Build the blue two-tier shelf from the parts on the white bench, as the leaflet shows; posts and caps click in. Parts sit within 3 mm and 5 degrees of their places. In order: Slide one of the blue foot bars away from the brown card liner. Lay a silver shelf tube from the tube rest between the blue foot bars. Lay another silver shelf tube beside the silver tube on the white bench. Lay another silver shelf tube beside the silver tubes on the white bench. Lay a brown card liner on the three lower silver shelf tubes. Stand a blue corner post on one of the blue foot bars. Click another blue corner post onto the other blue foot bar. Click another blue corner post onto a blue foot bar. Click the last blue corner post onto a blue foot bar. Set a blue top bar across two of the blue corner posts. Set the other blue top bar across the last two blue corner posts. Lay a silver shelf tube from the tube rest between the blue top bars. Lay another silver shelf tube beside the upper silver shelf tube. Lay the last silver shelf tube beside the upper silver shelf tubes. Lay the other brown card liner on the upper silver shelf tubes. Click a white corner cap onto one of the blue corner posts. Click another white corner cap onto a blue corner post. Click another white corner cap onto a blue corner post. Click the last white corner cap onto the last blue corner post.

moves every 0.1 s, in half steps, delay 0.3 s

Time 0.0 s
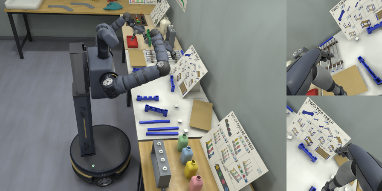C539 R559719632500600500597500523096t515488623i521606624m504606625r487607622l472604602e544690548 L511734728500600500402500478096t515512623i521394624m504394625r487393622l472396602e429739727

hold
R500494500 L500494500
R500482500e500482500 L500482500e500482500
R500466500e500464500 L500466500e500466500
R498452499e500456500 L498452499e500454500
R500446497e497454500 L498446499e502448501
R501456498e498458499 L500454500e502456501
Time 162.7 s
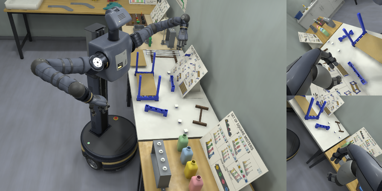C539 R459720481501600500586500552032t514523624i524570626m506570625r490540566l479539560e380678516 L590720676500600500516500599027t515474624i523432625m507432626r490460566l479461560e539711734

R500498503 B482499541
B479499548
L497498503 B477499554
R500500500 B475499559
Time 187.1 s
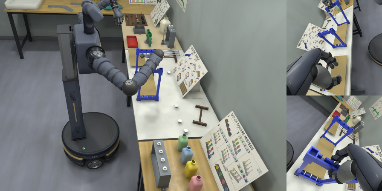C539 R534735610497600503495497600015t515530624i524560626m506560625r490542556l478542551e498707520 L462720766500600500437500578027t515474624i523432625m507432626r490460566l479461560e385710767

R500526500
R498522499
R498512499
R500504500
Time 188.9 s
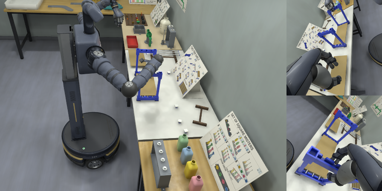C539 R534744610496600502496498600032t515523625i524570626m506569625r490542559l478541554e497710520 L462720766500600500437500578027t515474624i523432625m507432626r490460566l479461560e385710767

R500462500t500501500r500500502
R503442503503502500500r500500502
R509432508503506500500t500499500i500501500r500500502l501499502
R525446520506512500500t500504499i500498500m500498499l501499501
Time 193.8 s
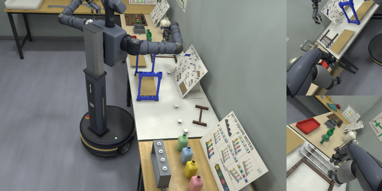C539 R573744762497599513478486597020t515529624i524564626m506564625r490540566l478539560e582711654 L411720798500600500404500527027t515474624i523432625m507432626r490460566l479461560e347711755

hold
R500502503
R502516510500502500500
R505534518501504498500
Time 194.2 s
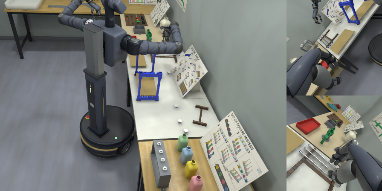C539 R573744762497599513478486597020t515529624i524564626m506564625r490540566l478539560e582711654 L411720798500600500404500527027t515474624i523432625m507432626r490460566l479461560e347711754

R508554534501506498500
R510568546504510498500
R512576553504512498500
R511578555504512498500
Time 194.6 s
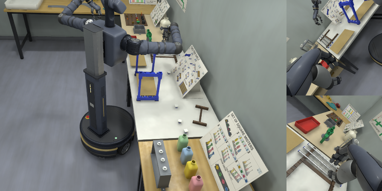C539 R574747764497599514479486597020t515529624i524564626m506564625r490540566l478539560e582712656 L411720798500600500404501527027t515474624i523432625m507432626r490460566l479461560e347711754

R509580553504512501500e475536547
R509582548504512501500e473536543
R507582538504510501500e474534538
R503578527504506501500e475536529
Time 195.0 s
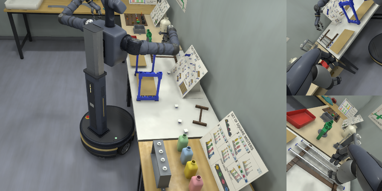C539 R576763775499599516487484598020t515529624i524564626m506564625r490540566l478539560e578720665 L411720798500600500404500527027t515474624i523432625m507432626r490460566l479461560e347711754

R502560515503504500500
R502540507
R502520501
hold
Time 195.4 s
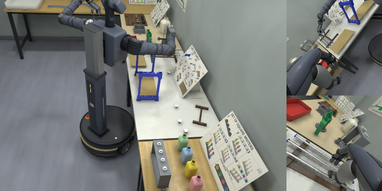C539 R577781784498598518494482598020t515529624i524564626m506564625r490540566l478539560e572728673 L411720798500600500404500527027t515474624i523432625m507432626r490460566l479461560e347711754

hold
R500514500
R500528500
R500538500
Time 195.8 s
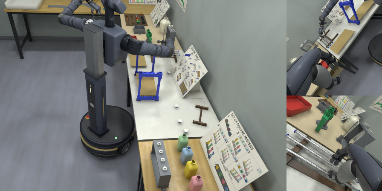C539 R577787785499598519495481598020t515529624i524564626m506564625r490540566l478539560e570731675 L411720798500600500404500527027t515474624i523432625m507432626r490460566l479461560e347711754

R503540500
R500534500
R500524500
R500512500
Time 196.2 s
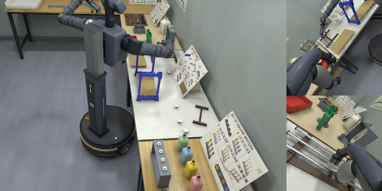C539 R578792785499598519495481598020t515529624i524564626m506564625r490540566l478539560e568734676 L411720798500600500404500527027t515474624i523432625m507432626r490460566l479461560e347711754

hold
hold
Rt500504500i500495500m500496500
Rt500505500i500494500m500495500
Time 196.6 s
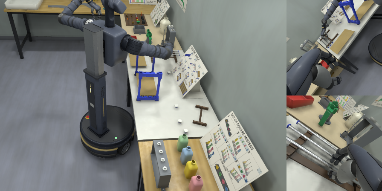C539 R578798785499598519495481598020t515529624i524564626m506564625r490540566l478539560e566737677 L411720798500600500404500527027t515474624i523432625m507432626r490460566l479461560e347711754

Ri500494500m500495500
Rt500504500i500494500m500495500
Rt500504500i500494500m500495500
Rt500502500i500499499m500495500
Rt500502499i499497498m500499499
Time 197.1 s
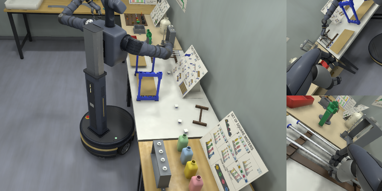C539 R578798785499598519495481598011t515534624i524559626m506560625r490540566l478539560e566737677 L411720798500600500404500527027t515474624i523432625m507432626r490460566l479461560e347711754

Rt500505498i499496498m500499498r500500498l500500498
R500498497r500500497
R501486498m500498499l501500497
R500470500t500504499r500500497
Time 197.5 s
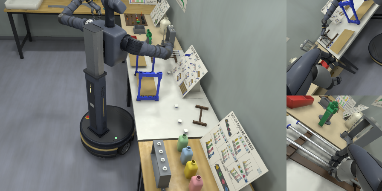C539 R578798785499598519495481598008t515534625i524557626m506557626r490540566l478539560e566737677 L411720798500600500404501527027t515474624i523432625m507432626r490460566l479461560e347711754

R500456500
R500450500t501504499r500501498l500501498
R500456500
R500470500
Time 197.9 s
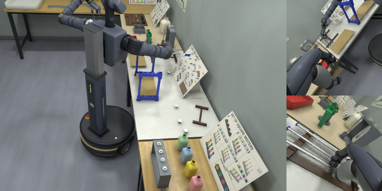C539 R578795785499598519495481598007t515535624i524556625m506557625r490540563l479539557e567735676 L411720798500600500404500527027t515474624i523432625m507432626r490460566l479461560e347711754

hold
R501496498
hold
hold
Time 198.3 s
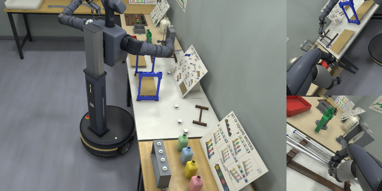C539 R578786785499598519495481598007t515534624i524556625m506557625r490541561l479540555e570731675 L411720798500600500404501527027t515474624i523432625m507432626r490460566l479461560e347711754

R498478499500496500500e507484498
R497454495497492500500
R495430485496484502500
R490416472496478502500
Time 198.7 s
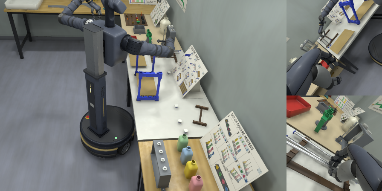C539 R578785785499598519495481598007t515534624i524556625m506557625r490541561l479540555e570731674 L411720798500600500404500527027t515474624i523432625m507432626r490460566l479461560e347711754

R485410460496476502500
R481414449493474502500i500498500
R479422436492470503500e523464462
R474426429493468505500e523466456
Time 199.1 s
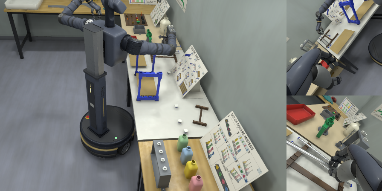C539 R577774782497599517486483598007t515534624i524556625m506557625r490541561l479540555e573724672 L411720798500600500404501527027t515474624i523432625m507432626r490460566l479461560e347711754

R472434422493468505500e520474453
R474442418493468505500e517480451
R473446415496468505500
R470452413496466505500
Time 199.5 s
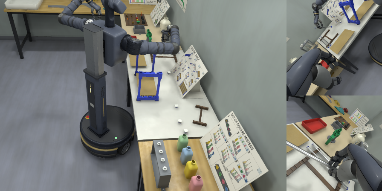C539 R571754768492599511464487592007t515534624i524556626m506557625r490541561l479540555e579717663 L411720798501600500404501527027t515474624i523432625m507432626r490460566l479461560e347711754

R472456411495466506500
R472458411495466506500
R471462408498466506500e507490450
R471466405498466506500e505490446
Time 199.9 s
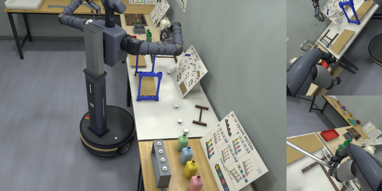C539 R566743752489599506446489583007t515534624i524556626m506557625r490541561l479540555e582713652 L411720798500600500404501527027t515474624i523432625m507432626r490460566l479461560e347711754

R471468405499468504500e504490445
R473470404500468506500
R471472403500468506500
R472474401502468504500
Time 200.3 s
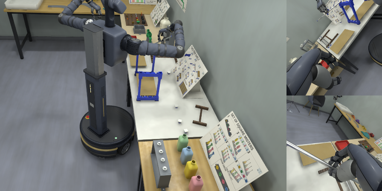C539 R559734729484599500425488565007t515534624i524556626m506557625r490541561l479540555e584711641 L411720798501600500404501527027t515474624i523432625m507432626r490460566l479461560e347711754

R475476401502470504500
R475480401502472504500
R474482400505472504500t502505499i499497499e484488427
R474484400505474504500e479484421
